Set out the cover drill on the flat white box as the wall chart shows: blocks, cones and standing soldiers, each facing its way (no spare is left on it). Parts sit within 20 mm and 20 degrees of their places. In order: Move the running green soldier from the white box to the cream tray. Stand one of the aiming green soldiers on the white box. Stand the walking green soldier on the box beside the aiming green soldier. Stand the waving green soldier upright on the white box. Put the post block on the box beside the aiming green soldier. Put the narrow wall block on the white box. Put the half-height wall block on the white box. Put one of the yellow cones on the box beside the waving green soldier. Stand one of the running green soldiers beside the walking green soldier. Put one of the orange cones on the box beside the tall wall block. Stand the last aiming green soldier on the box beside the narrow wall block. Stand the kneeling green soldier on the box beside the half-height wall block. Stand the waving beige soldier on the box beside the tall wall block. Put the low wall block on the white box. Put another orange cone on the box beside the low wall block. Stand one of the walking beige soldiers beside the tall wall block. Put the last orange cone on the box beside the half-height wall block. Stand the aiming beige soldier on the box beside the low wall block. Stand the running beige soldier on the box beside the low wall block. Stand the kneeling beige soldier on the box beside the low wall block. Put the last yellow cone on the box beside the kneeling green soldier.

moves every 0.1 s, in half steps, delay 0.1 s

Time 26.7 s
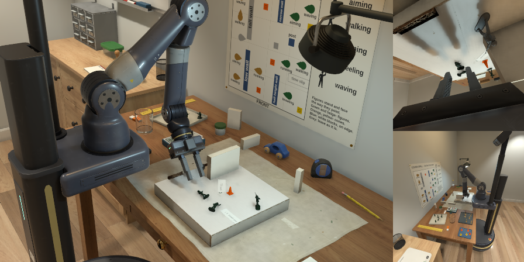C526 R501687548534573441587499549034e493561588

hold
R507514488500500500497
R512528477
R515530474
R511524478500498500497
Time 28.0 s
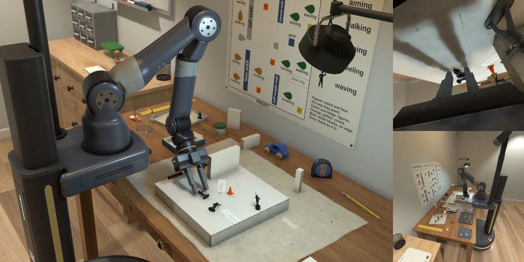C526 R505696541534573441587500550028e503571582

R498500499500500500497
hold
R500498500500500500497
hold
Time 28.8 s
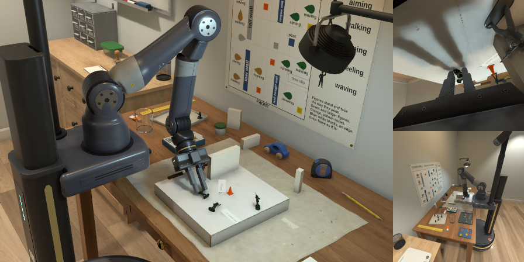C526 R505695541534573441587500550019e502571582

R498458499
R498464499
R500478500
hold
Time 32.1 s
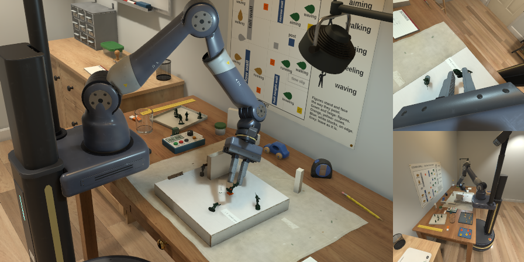C526 R530676524474573437409460492019e501562558

R518496486472560464500
R518498486472560464500
R518504486470558463500
R517522488469552465500
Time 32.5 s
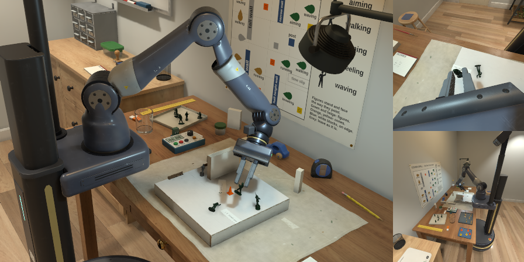C526 R534675521463569437410489541019e506568556

R514540488470548470500
R509546492482530481500
R502540497492512491500
R500524500
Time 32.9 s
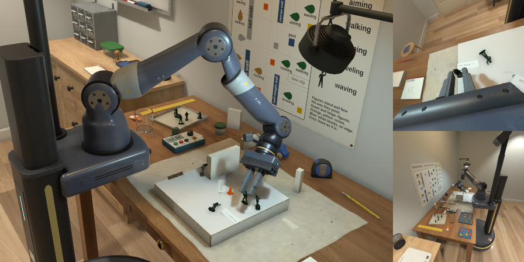C526 R538683519456565438429517568019e512578555

hold
hold
hold
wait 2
R496498499
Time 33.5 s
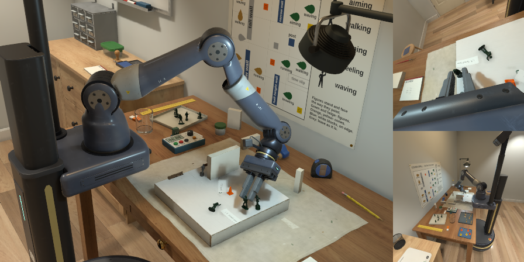C526 R538686519456564437430519569019e513581555

hold
hold
hold
R499508502500504500500
R499518502499506502500
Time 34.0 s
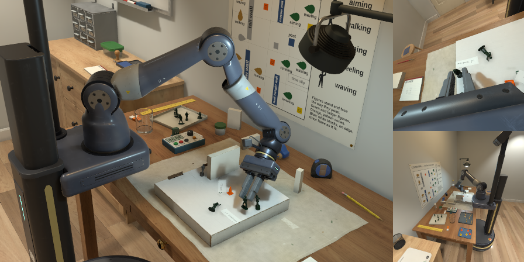C526 R537686519456564438430519569019e513581555

R498518499
R498514499
hold
R500500500500500500507
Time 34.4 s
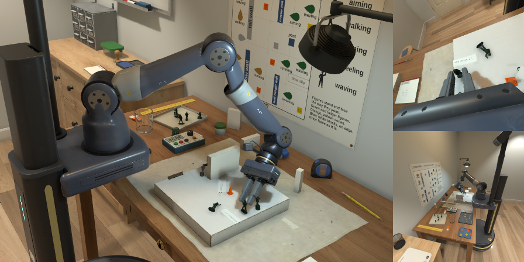C526 R537690519454564438432519571019e514585554

R500498500
hold
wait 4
R499496502
R506480509
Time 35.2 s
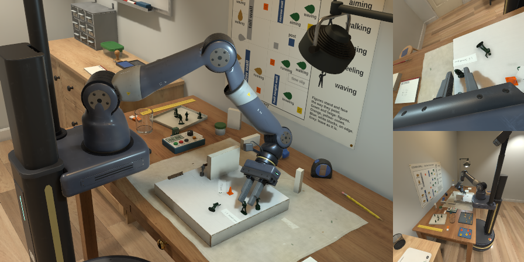C526 R538690519454564438432519571026e515585554

R510462517502498501500
R502448514510484513500
R491448508521468525500
R485466506529454539500
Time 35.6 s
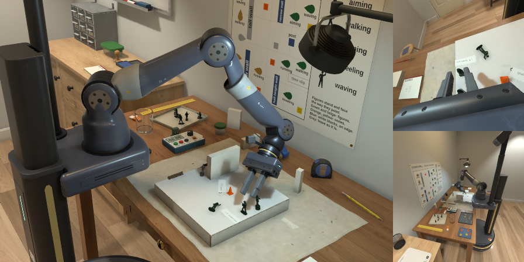C526 R539684521454564438430517569026e513580556

R482488507534446548500
R481498506536444549500
R480498507536442549500
R481500508533442549500
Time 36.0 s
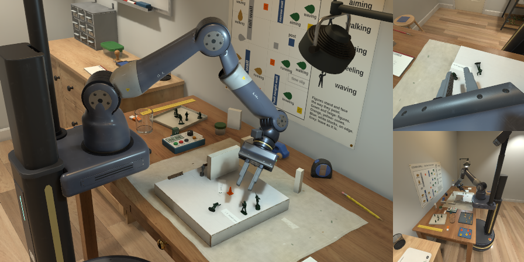C526 R535679523458565437410474534026e509574557

R481500508532442551500
R482500507532444551500
R481498506532442551500
R481500508532442551500
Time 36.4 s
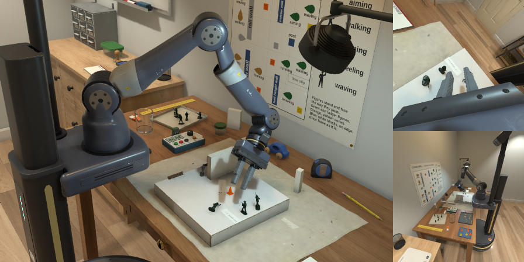C526 R532679525461565435419442490026e507570559

R481500508531442553500
R481500508531440553500
R480498507529440551500
R481498506528442553500
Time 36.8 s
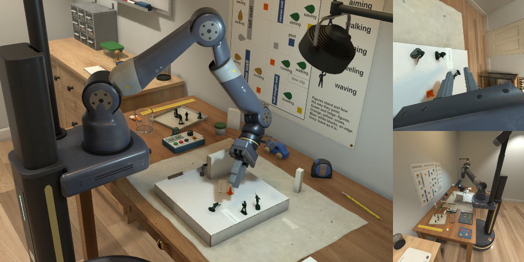C526 R528679526465566434461425446026e505568561

R482500507526442552500
R481500508526440552500
R481500508525440553500
R482500507524440555500
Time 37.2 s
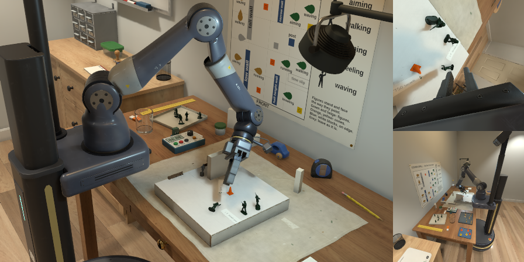C526 R524679528469567433527438426026e503565563

R481502506522440554500
R480510507522442551500
R482520507520446550500
R488530506514462535500
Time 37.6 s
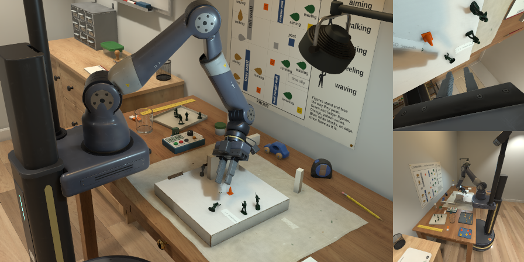C526 R520680530473567431576471442026e502564565

R493534502507480520500
R497522500504492508500
R498508499
hold
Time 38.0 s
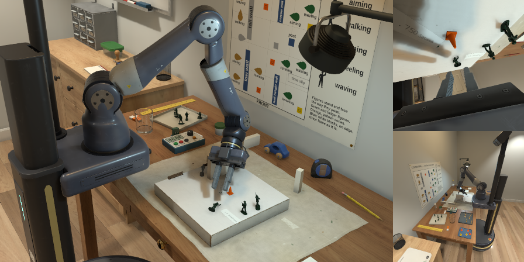C526 R519686531474567431590490457026e505568566

hold
R490510487500502500497
R482522474500502500496
R479530467
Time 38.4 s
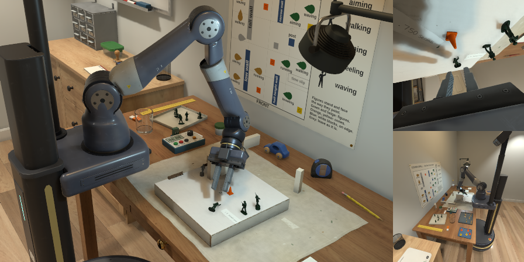C526 R518687530474568431590490457024e505568565

R482532467500500500497
R486526472
R492518481
R494508491
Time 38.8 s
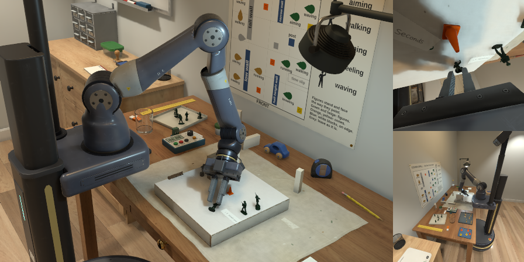C526 R514694523473567431589491456019e509573561

hold
hold
R500500500500500500497
R500500500500500500496
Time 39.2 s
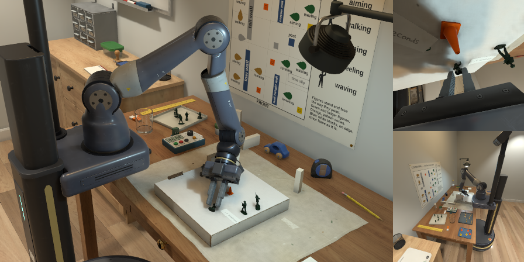C526 R514695522474568431589490456019e509574560

hold
R497498500500500500497
hold
R498500499500500500497
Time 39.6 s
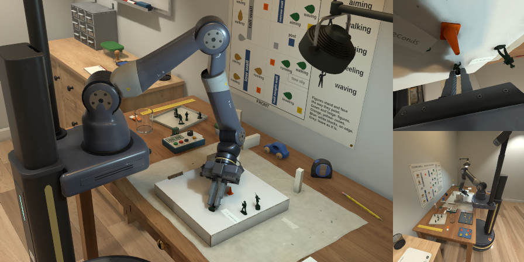C526 R514695522473567431589490456012e509574560

hold
hold
R500496500
R500480500
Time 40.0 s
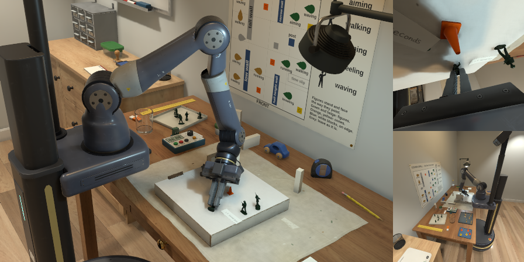C526 R514695522473567431589491456009e509574560

R498464499
R498460499
R498464499
R500478500
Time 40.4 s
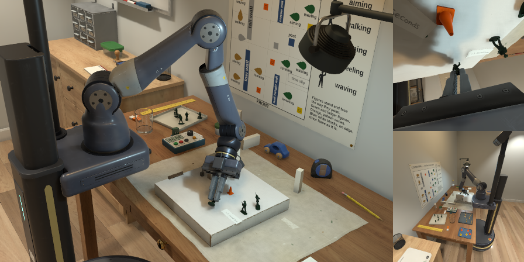C526 R514689522473568431589491456009e506569560

hold
hold
hold
R500480500503500500500
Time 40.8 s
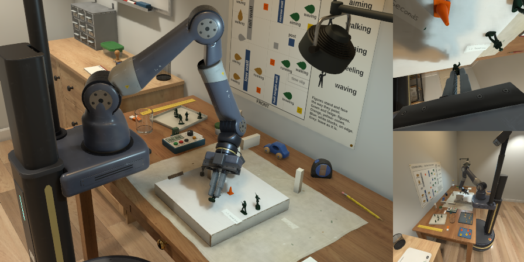C526 R514686522473567431589491456009e505566560

R506464502506498502500
R521456505521494508500
R536460509535490513500
R544472511544488515500
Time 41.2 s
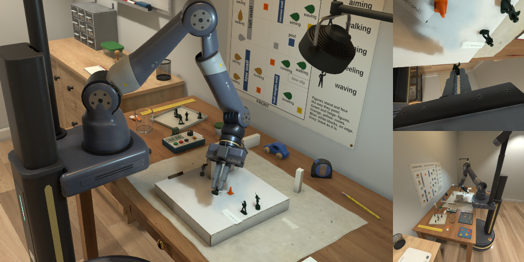C526 R517679523473574438591499459009e500560558

R548490513548486516500
R549498514549484514500
R548502516548482513500
R548504516549482511500
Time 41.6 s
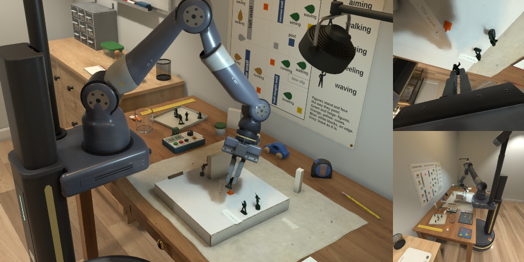C526 R528676526469588464594522473009e497556551

R548504516550482510500
R549500514551480505500
R548500516549480504500
R548500516549482501500
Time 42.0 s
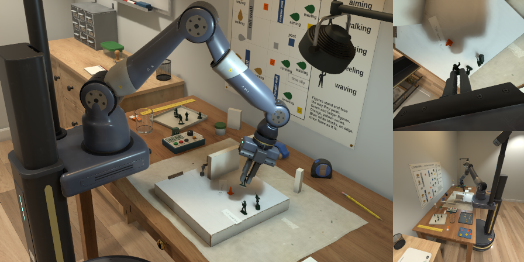C526 R538677529467594490594533494009e500561543

R548500516550482500500
R548498516550480500500
R548498516550482497500
R548500516551484495500
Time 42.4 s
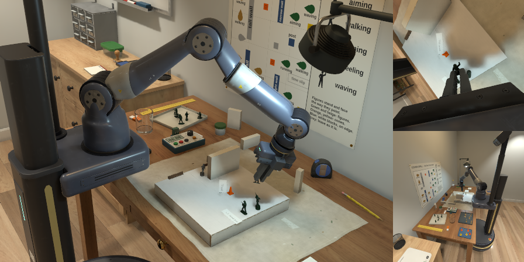C526 R550677533465591523593530524009e505570536

R548502516550484493500
R550510517549484491500
R548518516550486490500
R542538514544488491500
